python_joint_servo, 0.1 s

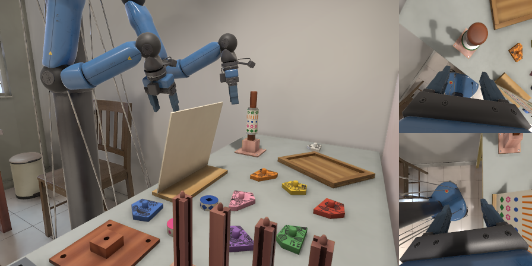R joints -1 -23 137 25 -105 115, 304 -124 211, 12 40 -91, 96 -28 0, 69. L joints -20 20 96 -4 -108 -158, 544 61 223, 15 1 -99, 6 -100 0, 70. Torso joints 803. Base. Camera 527 -995 346, -11 96 -24, 99 12 0
right.servo_j([-0.010, -0.399, 2.391, 0.429, -1.836, 2.014])
right.gripper.move(0.069)
left.servo_j([-0.349, 0.344, 1.680, -0.063, -1.888, -2.752])
left.gripper.move(0.070)
torso.move(0.803)
base.move(0.000, 0.000, 0.000)

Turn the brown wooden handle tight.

right.servo_j([-0.010, -0.396, 2.388, 0.428, -1.836, 2.015])
left.servo_j([-0.386, 0.273, 1.787, -0.087, -1.905, -2.683])
